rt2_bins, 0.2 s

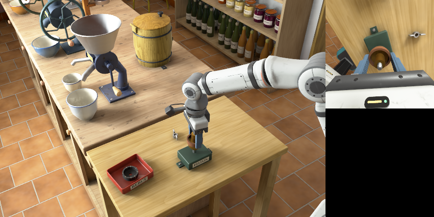R 578 104 100, 0 0 -100, 87 -48 0, 54. Camera 14 772 946, 57 -53 -63, -70 -71 -4

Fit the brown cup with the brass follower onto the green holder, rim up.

0 128 128 127 128 128 128 101
